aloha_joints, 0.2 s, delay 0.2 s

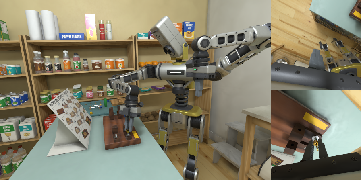R joints 76 36 -86 102 -115 81 -117, 486 -121 83, 26 2 -96, -7 100 0, 15. L joints 141 45 -125 112 -57 83 26, 380 200 287, 0 0 -100, -48 -88 0, 0. Torso joints 462. Base. Camera 1028 321 439, -80 -57 -20, -57 82 -4
[2.463, 0.791, -2.181, 1.962, -0.995, 1.450, 0.448, 0.00, 1.331, 0.623, -1.499, 1.779, -2.012, 1.421, -2.036, 0.13, 0.462, 0.000, 0.000, 0.000]

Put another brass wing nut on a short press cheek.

[2.463, 0.791, -2.181, 1.962, -0.995, 1.450, 0.448, 0.00, 1.316, 0.623, -1.509, 1.773, -2.028, 1.403, -2.035, 0.00, 0.462, 0.000, 0.000, 0.000]
